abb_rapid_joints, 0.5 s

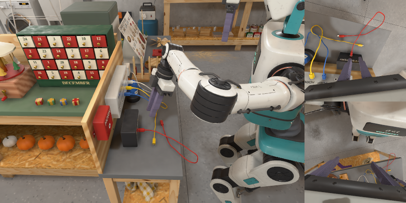R joints 151 33 -102 109 -36 97 -107, 282 -116 368, 0 0 -100, 0 100 0, 128. L joints 113 51 -107 111 -95 89 -81, 489 284 154, 25 22 -94, -66 75 0, 28. Torso joints 297. Base. Camera 224 845 696, 33 -71 -62, -92 -40 -2
T_ROB_R: MoveAbsJ [150.6,33.5,-101.6,108.6,-35.5,96.9,-106.8], vmax, fine, tool0;
T_ROB_R: g_MoveTo 128.0;
T_ROB_L: MoveAbsJ [112.6,50.7,-107.4,110.6,-95.5,88.6,-80.6], vmax, fine, tool0;
T_ROB_L: g_MoveTo 27.9;
Set_torso [297.0];
Set_base [0.0,0.0,0.0];

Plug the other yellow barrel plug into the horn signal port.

T_ROB_L: MoveAbsJ [111.5,47.2,-107.5,106.5,-93.4,94.0,-61.4], vmax, fine, tool0;
Set_base [-0.1,-0.1,0.0];
